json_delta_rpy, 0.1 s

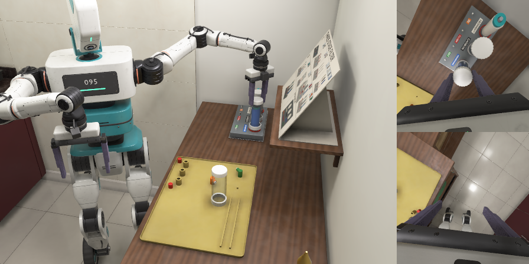R 508 -15 252, 0 0 -100, 0 -100 0, 128. L 22 720 188, -1 -1 -100, -32 95 0, 57. Base. Camera 1506 192 985, -84 14 -53, 17 99 -1

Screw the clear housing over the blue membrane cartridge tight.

{"left": {"rotation": {"roll": 0.0, "pitch": 0.0, "yaw": -11.2}, "grip": 0.40}}
